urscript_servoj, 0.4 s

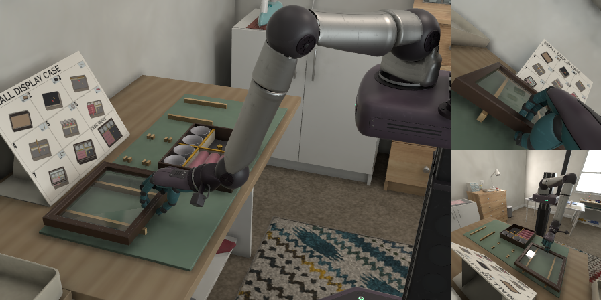R joints -52 80 -15 87 51 -46 -1, 587 292 840, 47 0 -88, 88 1 47, 22, tips 15 28 125, 24 65 125, 7 65 126, -10 40 66, -22 39 60. Torso joints 818. Base. Camera 55 1248 1599, 30 -82 -49, -94 -34 0
servoj([-0.9059, 1.3972, -0.2538, 1.5231, 0.8900, -0.8044, -0.0182])
rq_move(196)
set_thumb([0.015, 0.028, 0.125])
set_index([0.024, 0.065, 0.125])
set_middle([0.007, 0.065, 0.126])
set_ring([-0.010, 0.040, 0.066])
set_little([-0.022, 0.039, 0.060])
set_torso([0.818])
set_base([0.000, 0.000, 0.0000])

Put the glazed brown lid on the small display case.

servoj([-0.9057, 1.3987, -0.2531, 1.5216, 0.8905, -0.8026, -0.0187])
rq_move(247)
set_thumb([0.018, 0.054, 0.115])
set_index([0.021, 0.049, 0.121])
set_middle([0.006, 0.050, 0.120])
set_ring([-0.010, 0.040, 0.063])
set_little([-0.021, 0.040, 0.058])
set_base([0.000, 0.000, -0.0001])
